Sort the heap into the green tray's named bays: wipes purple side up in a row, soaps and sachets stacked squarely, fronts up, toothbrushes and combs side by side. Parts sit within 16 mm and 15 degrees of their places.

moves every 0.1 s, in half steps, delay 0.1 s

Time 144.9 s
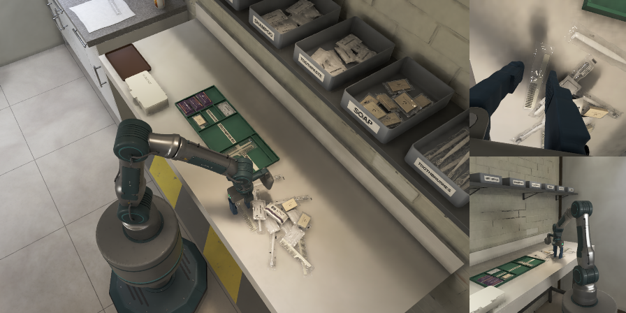C556 R513859435507600503589492545042e425749434

R497508501
hold
hold
R496502500502500496492
R490502497503496495500
R473502487502480496500
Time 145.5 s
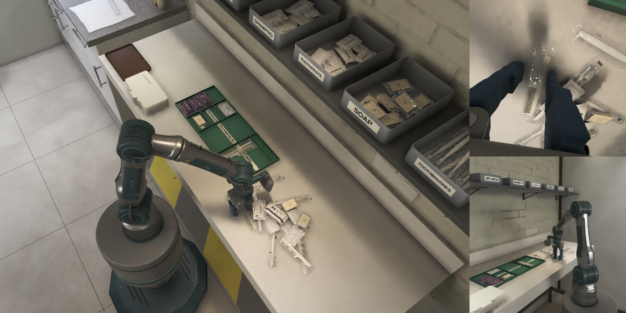C556 R513862434507600503589492545041e426750434

R453502474501462498500
R433502452501462498500
R425502439501474498500
R437502441498502499500
R453504453497524500500
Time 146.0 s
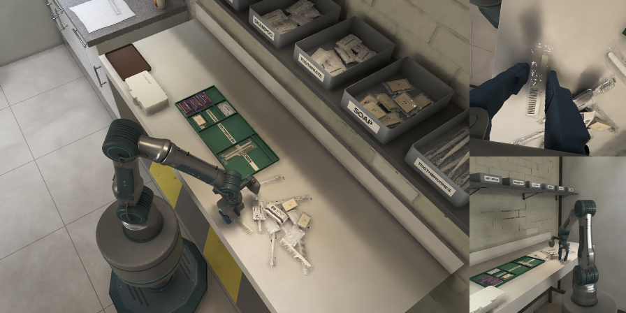C556 R502862426508599507576489564032e415748433

R476504473499524502500
hold
hold
hold
R496500500495500504507
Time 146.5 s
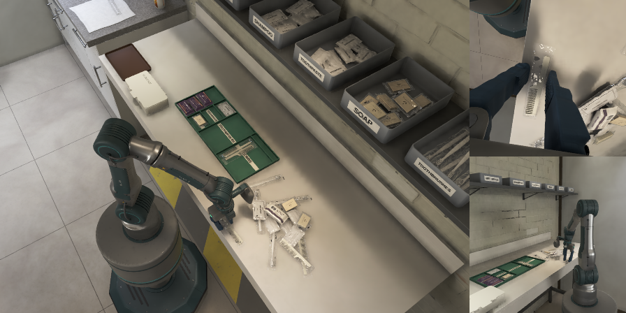C556 R496862420508599506584490554032e411748433

R498500499493500507500
R500498500
R502498497498500503500
R513498480
R524500463500498500500
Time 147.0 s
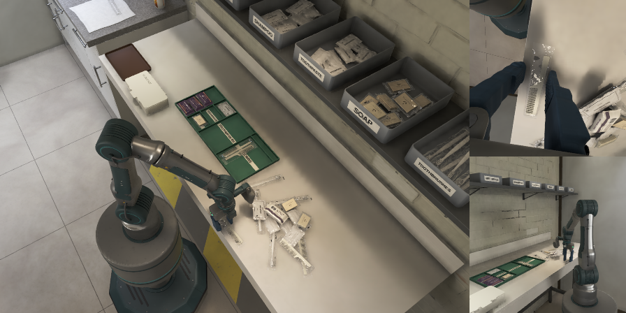C556 R496862420504600503584495554039e413748433

R521500464503498495500
R506500476505500492495
R486500477
R471502474502500494500
R475500484508500484500
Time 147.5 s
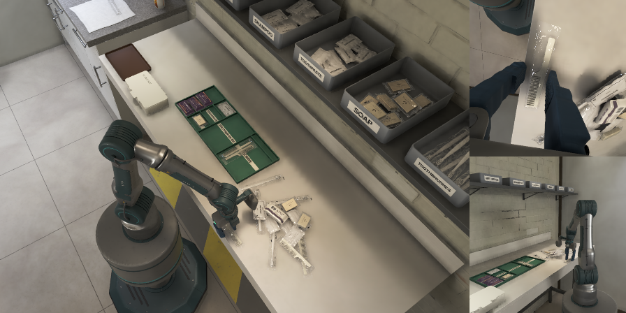C556 R499862413508600505584491554035e415748431

R484502492516500475500
R491502496521500468500
R494502498522498466500
R494500498518500469500
R497500498516500472500
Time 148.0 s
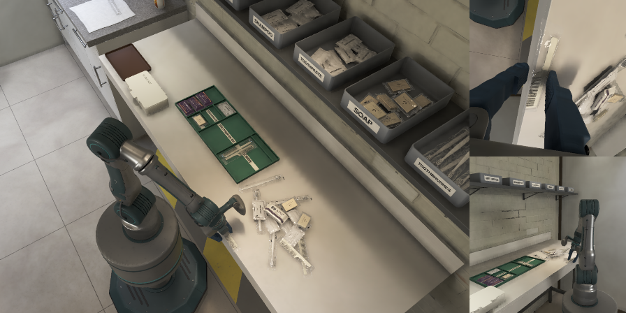C556 R496862410530593520578464550034e406748434

R498500499508500484500
R498500499503500495487
hold
hold
hold
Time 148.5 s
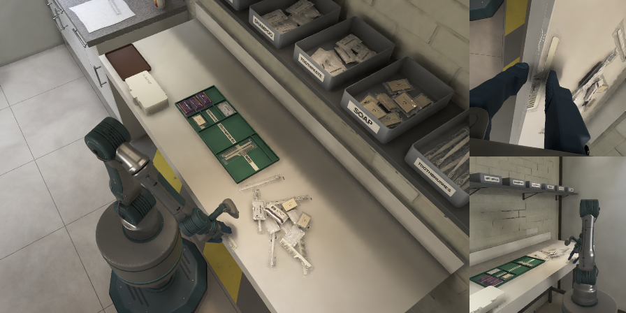C556 R495862410542586528573449546032e405748434

R497500501
R492500497
R485500493
R485500493
R492500497497500501479
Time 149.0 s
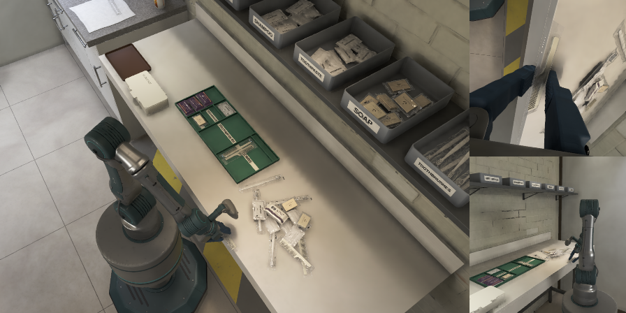C556 R494862409542586527573450547021e405748435

hold
R497500501500500500500
hold
hold
hold
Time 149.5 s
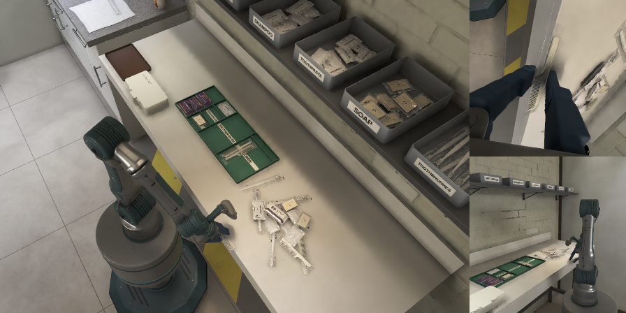C556 R493862409542587527573450547021e405748435

hold
hold
hold
hold
R503470509494500510500
R511438519488498519500
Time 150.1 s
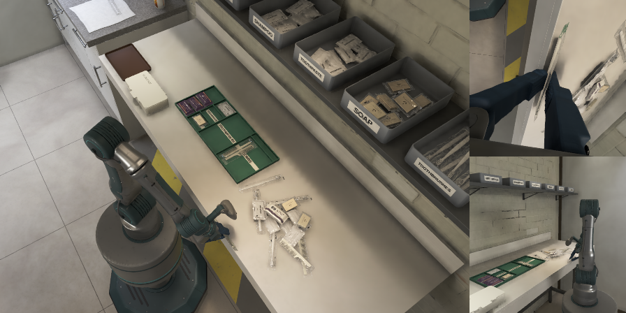C556 R493862409542587527573450547003e405748435

R521418545483492522500
R529424573487484520500
R529452599492464512500
R524480614498446503500
R520500622503434500500
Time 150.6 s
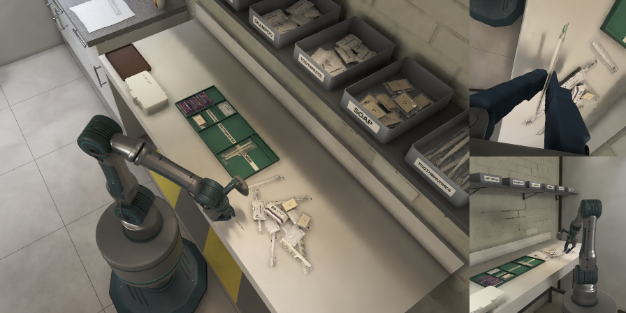C556 R499846423524595519573469561003e400748436

R517504625506430497500
R519506626509428498500
R517506624508430498500
R518508624506430500500
R514506624506430500500
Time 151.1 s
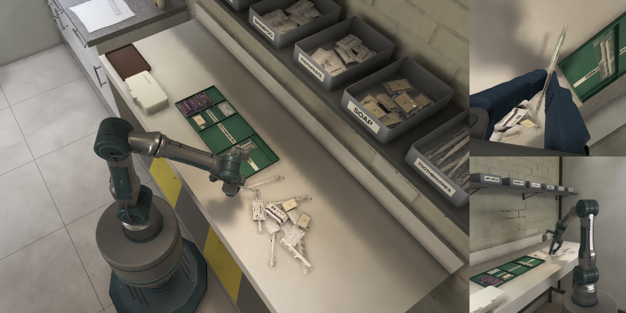C556 R505847454509595531524468591003e412748434

R517506625506430501500
R517506624508430500500
R514508616508434501500
R511512604506442500500
R509522574504458500500
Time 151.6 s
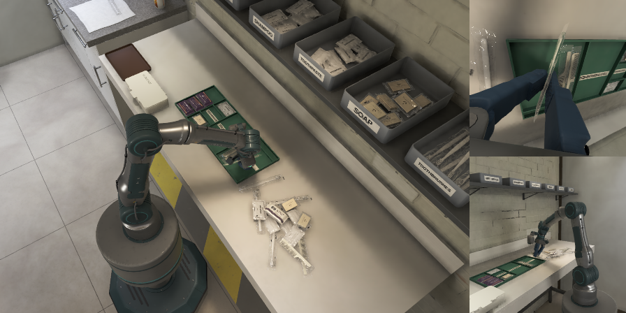C556 R510849485487594533468465588003e433752441

R506534543504476500500
R502542517504490500500
R500542504
R497524501
R498508499
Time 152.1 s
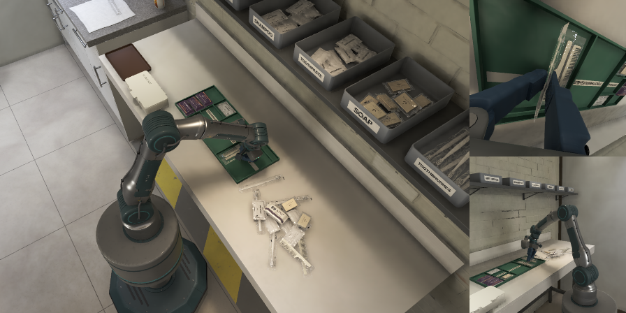C556 R511858496480593531450463578003e443756447

hold
hold
R499498502500498500510
R499498502500498500506
hold
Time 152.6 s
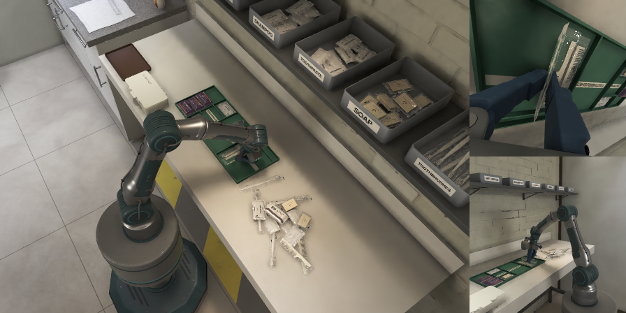C556 R511860496480593532450463578003e444756447

R498494499
R501484496
R504470491
R507458486
R508452484495500497500
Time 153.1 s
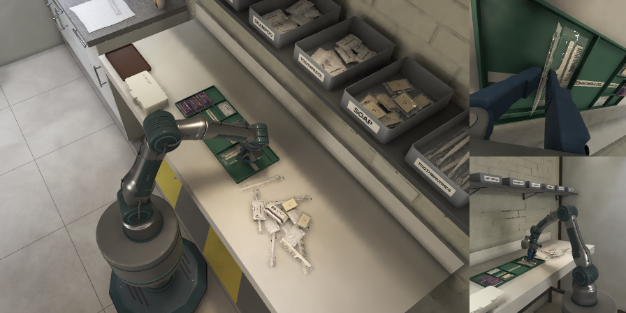C556 R512857495480593531449463578012e443756447

R504446486475500486500
R502438489459500475500
R502442494456500472500
R503456495463502476500
R502476497478502486500
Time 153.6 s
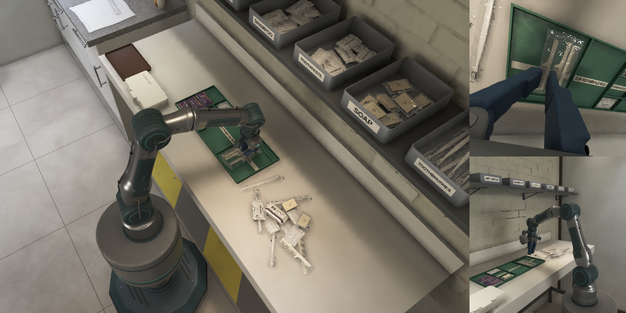C556 R514843492494599509446489583012e435753447

hold
hold
hold
hold
hold
R498496477500520500533
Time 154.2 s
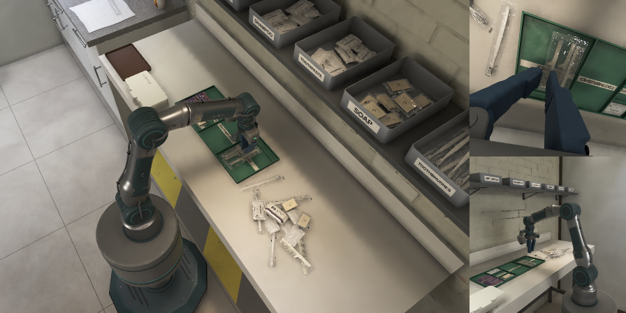C556 R514840492500600500446500584012e433752448

R499494454500544500500
R501492434500564500500
R501492426500574500500
R501492421500578500500
R500490421500578500500
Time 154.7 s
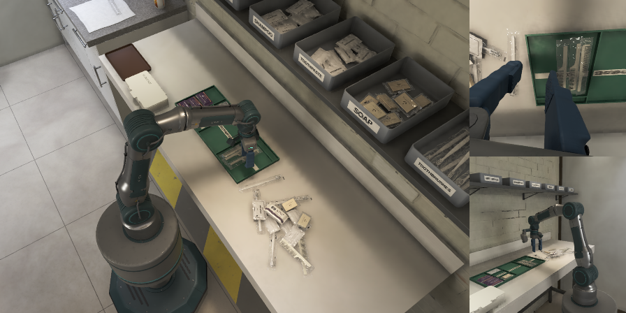C556 R515840480500600500485500599045e429751444

R501490420500580500500
R502490421500580500500
R500492421498580501500
R500492421498578501500
R501492421498578501500
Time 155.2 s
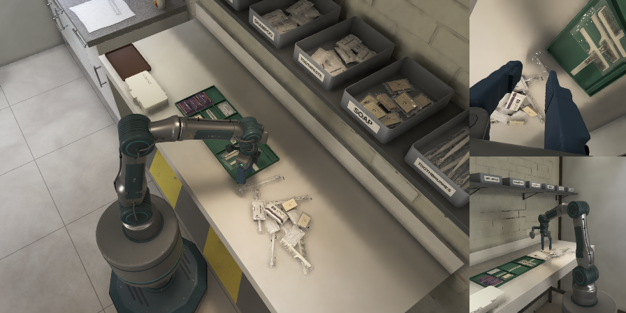C556 R515838459500600501554499584045e425750438

R502490419499580498500
R500490421498580499500
R499490423497576501500
R500494436497564501500
R501496452498548499500
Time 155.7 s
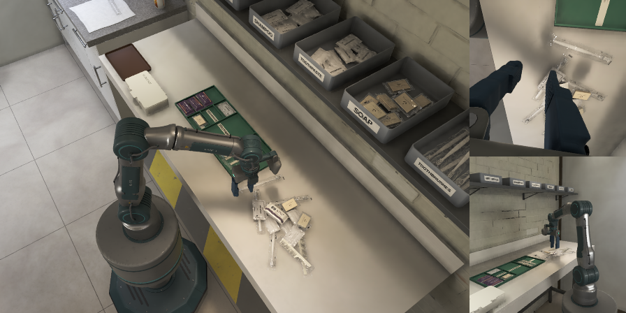C556 R516836439500600501596500528045e423749435

R498496475498526500500
R497496492
hold
hold
hold
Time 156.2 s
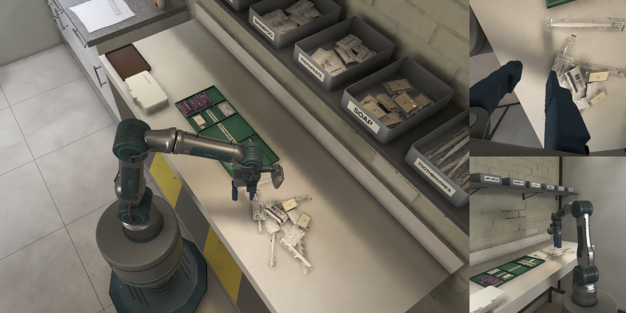C556 R516836432500600500600500505045e423749434

hold
R498496502
hold
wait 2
R517522521500500496497
R538548544500502492500
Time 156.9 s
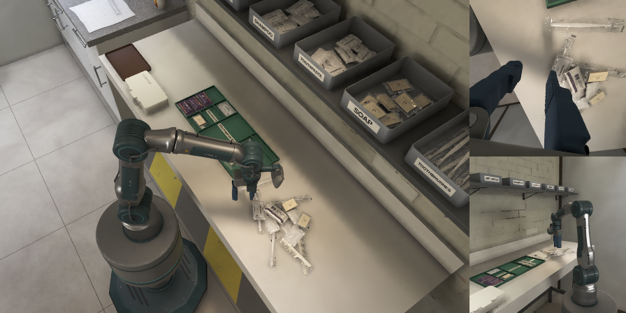C556 R516836432500600500600500505045e423749434

R553570561501502490500
R555574563503500488500
R540570548502500490500
R523560529
R507550512
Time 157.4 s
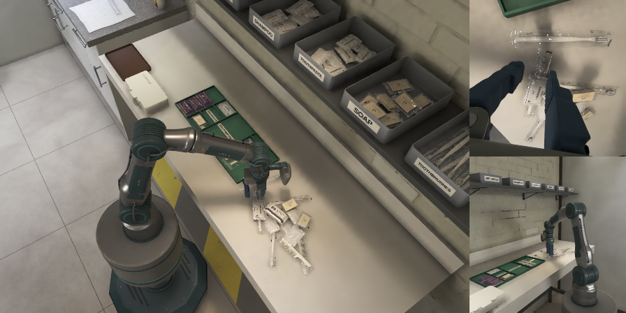C556 R529854446507600500600493504042e435752437

R502546504
R498528500
R498510500500500498500
hold
hold
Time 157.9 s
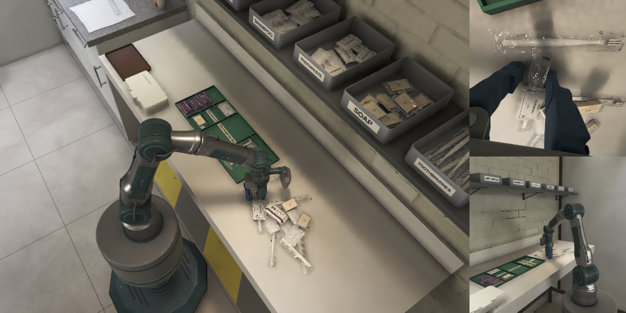C556 R529862447508600500600492504042e440753438

R496500500500500498492
R488500499500498496500
R462500498500492496500
R438500495500484496500
R414500490500466498500
R407500486500450500500
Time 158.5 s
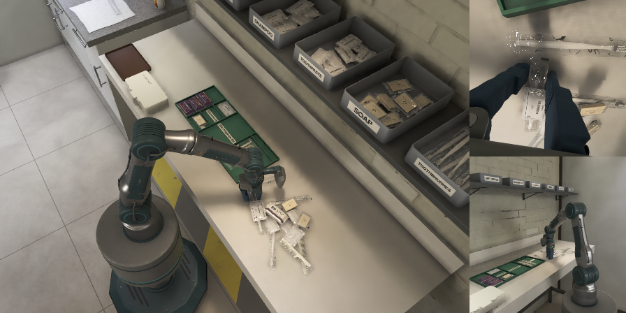C556 R523862446510599501599490510033e433751437

R408502478500442500500
R409502468499444502500
R415502455500456500500
R417502448499472502500
R428502449499490502500
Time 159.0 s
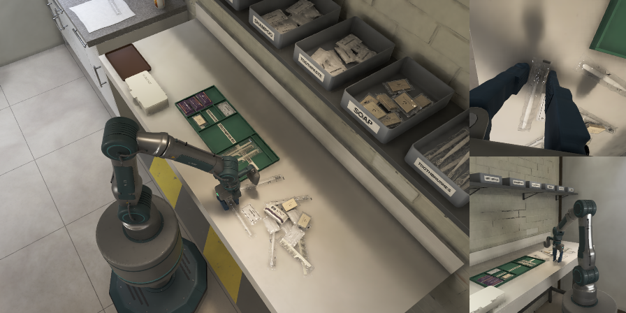C556 R500861440509599506585489552033e413748434

R443502456499502502500
R466502472500506500500
R485502487
hold
hold
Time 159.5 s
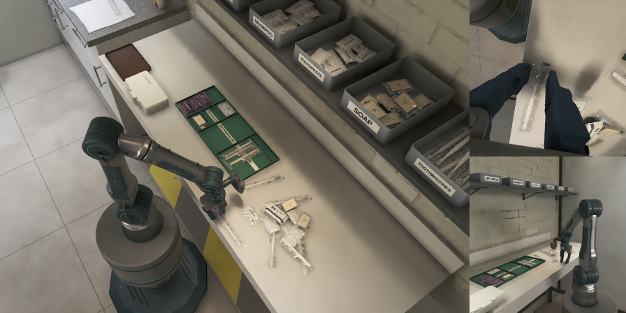C556 R489861431509599506583489554032e402748434

R498496499497500505507
R500490500495500508500
R503488502496500507500
R503492499
R512496482
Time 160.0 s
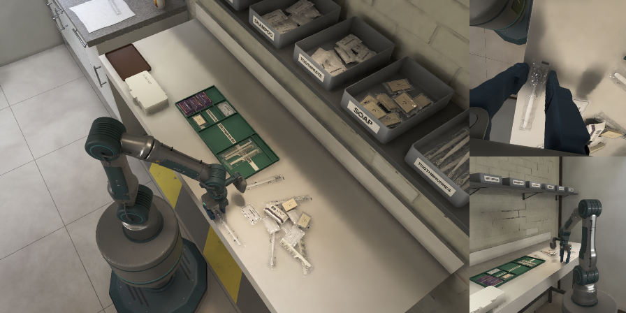C556 R489860431504600503584495554034e404748434

R523498465
R529500455
R532498451
R529498452
R526498457499500497495
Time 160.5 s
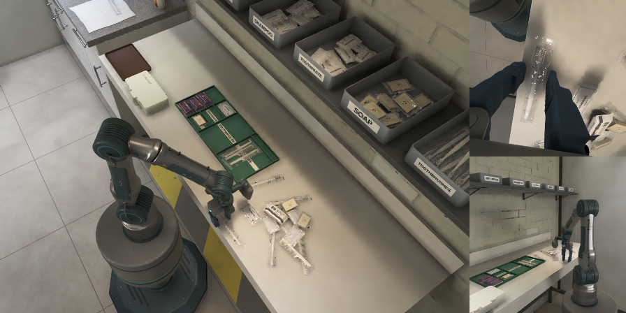C556 R495860422504600504584495554039e411748433

R514504471502500494500
R497508483503502492500
R477504485502500494500
R465500480502500494500
R472500484507500485500
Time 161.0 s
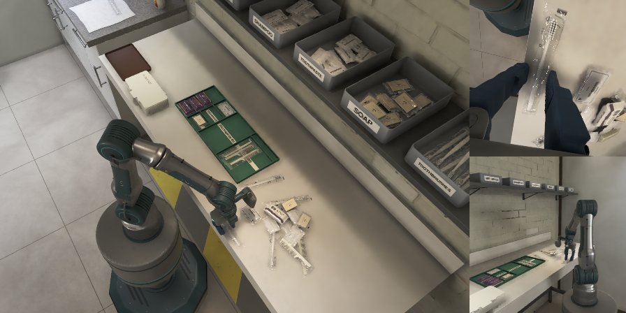C556 R497862415508600506584490554033e413748432

R487500494516500475500
R494500498521500468500
R497500501522500466500
R497500501519500467500
R497500498517500470500
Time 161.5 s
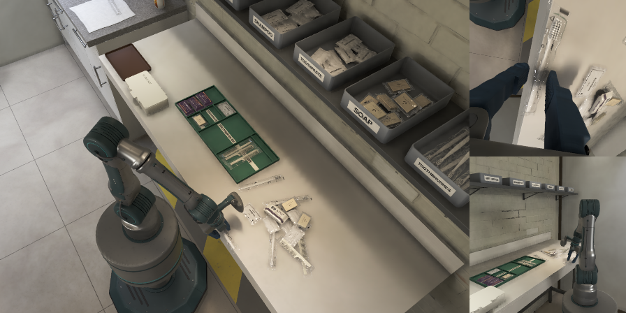C556 R494862413530593520578464551034e404748435

R498500496509500482500
R498500499503500495487
hold
hold
hold
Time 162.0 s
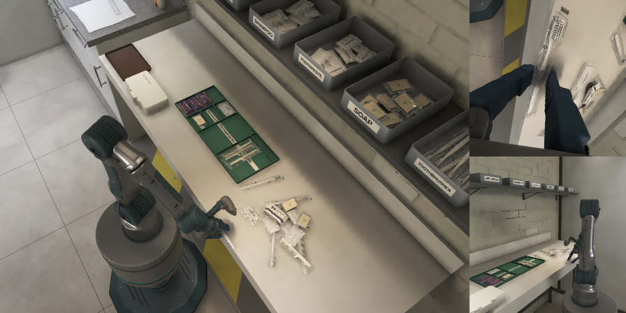C556 R493862413543586528572449546023e403748436

R497500501
R492500497
R485500493
R485500493
R492500497500500500479
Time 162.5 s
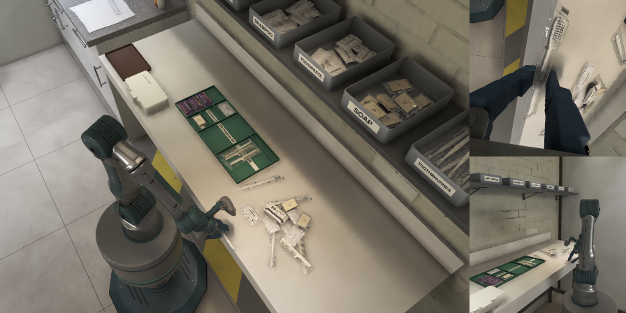C556 R492862412542586528573449547021e402748436

hold
hold
hold
hold
hold
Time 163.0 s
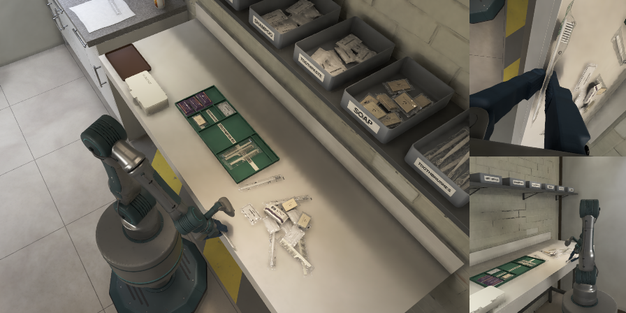C556 R492862412543586528573449546006e402748437

hold
hold
R505466508492500512500
R510432521486498522500
R520414553483492522500
R524426585487484520500
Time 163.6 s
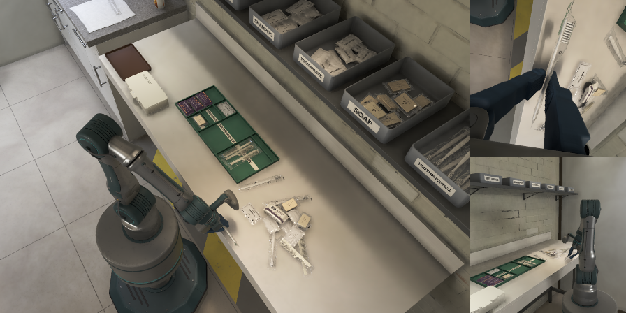C556 R493853415533592522577460550006e398748438

R514454611492470512500
R500484626499458504500
R490500635504450498500
R489502635506448497500
R489504634507448499500
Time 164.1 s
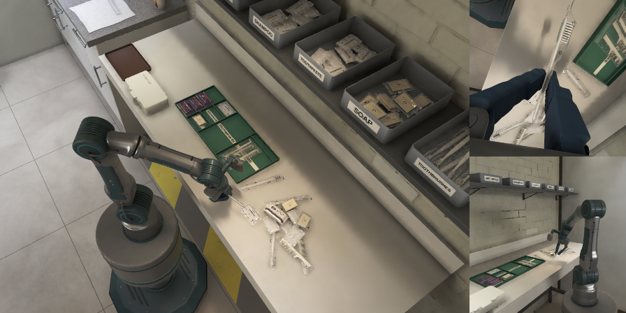C556 R495846444520595524559469575006e395748435

R489506633507448500500
R490506633506446499500
R490504635506446499500
R488504636506448500500
R488504635506448501500
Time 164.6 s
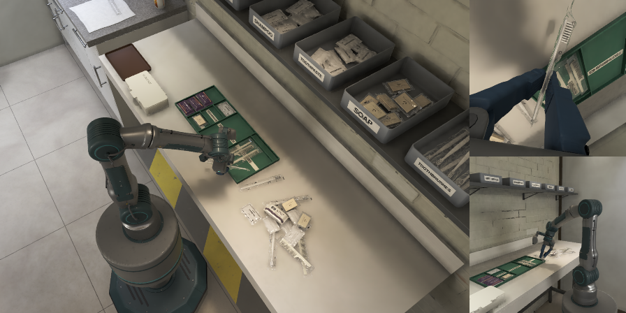C556 R493847479507595532518467593006e404748434

R488504633506448501500
R490504633506448502500
R489504634506448502500
R489504632508448501500
R490506629506450501500
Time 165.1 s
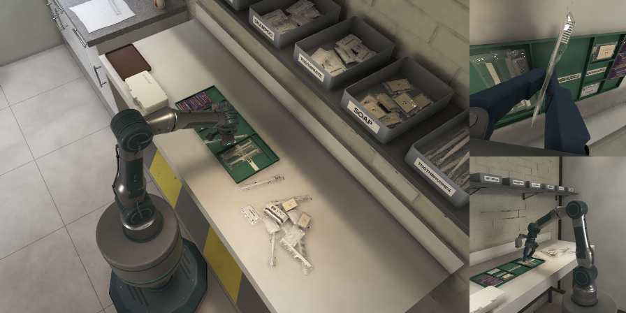C556 R491849513491594533476466591006e422749443

R489508618506454502500
R493520588506466502500
R495532554506480501500
R497542521504490500500
R498542506
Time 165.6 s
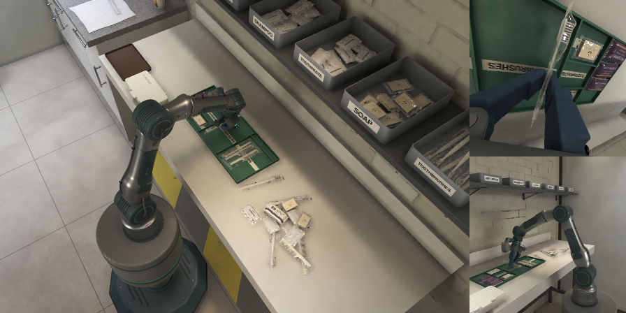C556 R489855536480593531450463578006e435755459

R501528498
hold
hold
R498498499
hold
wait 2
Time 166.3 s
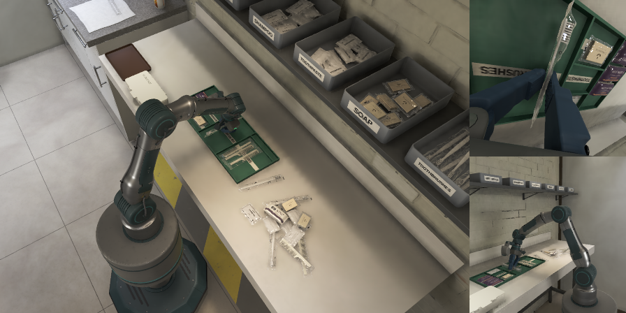C556 R490860536479593532450462578006e438756461

R499498497
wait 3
R501496498500500500510
R501496498500500500508
hold
R499496497
R502486494
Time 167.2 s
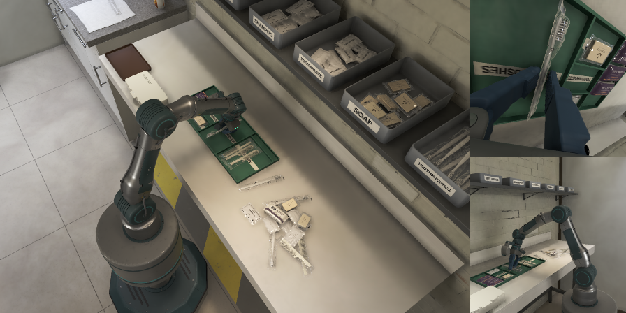C556 R490860536479593532450462578014e438757461

R505472489
R505458484498500499500
R507450483493500496500
R508442484477500485500
R507438486460500474500
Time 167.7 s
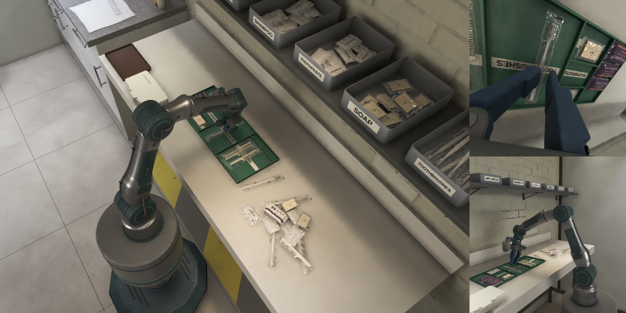C556 R492851533482594528449466579014e436755458

R504442491456500472500
R503456492463502476500
R502476494478502486500
R500490496
hold
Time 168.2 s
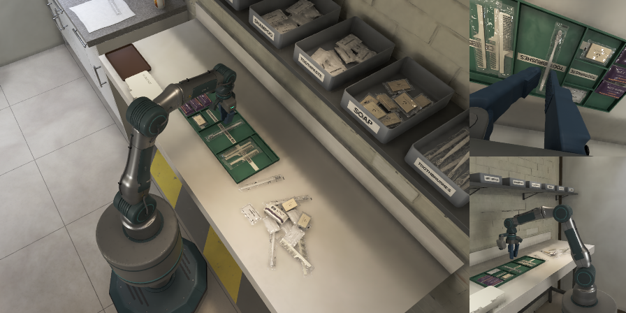C556 R493840531500600500446500584014e431755462

hold
R506496466500514500486
R513496428500530500500
R520492396502542501500
R522492381500548500500
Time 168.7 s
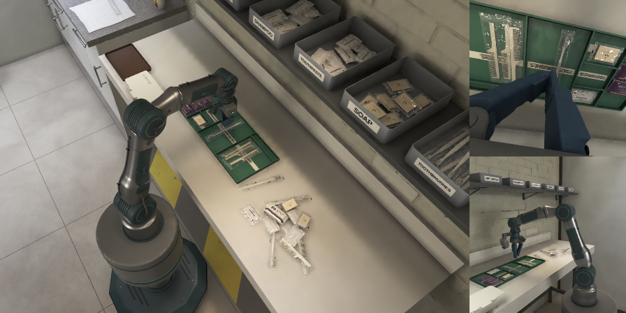C556 R495840522500600500458500591000e429753458

R526492374500552500500
R525492372498554499500
R527492371498554500500
R525492372498554500500
R525492372498554500500
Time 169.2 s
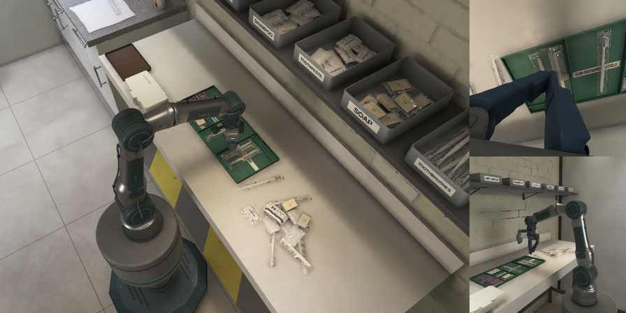C556 R502839490500600501505499600000e422749444

R524492373498554500500
R526492373498554500500
R527492373498554501500
R526492373497554499500
R524492374496554500500
